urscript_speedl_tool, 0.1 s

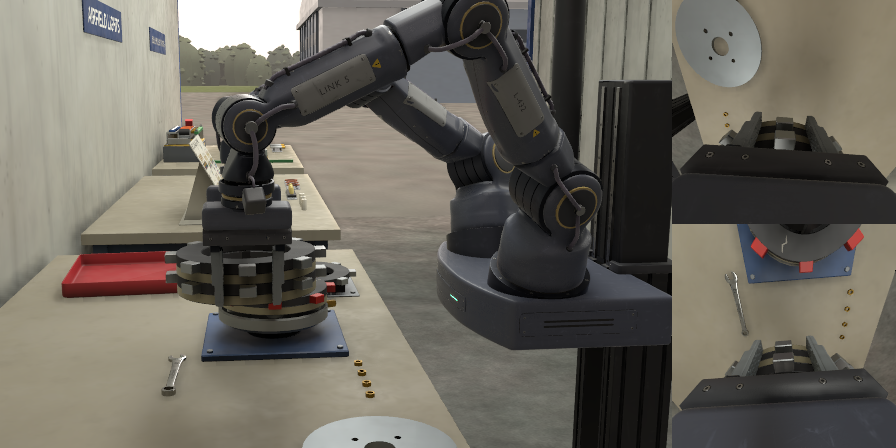R -139 282 1211, 2 100 -5, 99 -1 12, 63. L -114 277 1009, -1 100 6, -99 0 -12, 63. Base. Camera 1289, 0 18 98, 100 0 0

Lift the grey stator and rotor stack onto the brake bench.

speedl(in_tool([-0.040, -0.016, 0.179, 0.00, 0.00, 0.00]), a=5) # right
rq_move(111) # right
speedl(in_tool([0.094, 0.013, 0.175, 0.00, 0.00, 0.00]), a=5) # left
rq_move(110) # left
set_base([0.000, 0.000, 0.00])
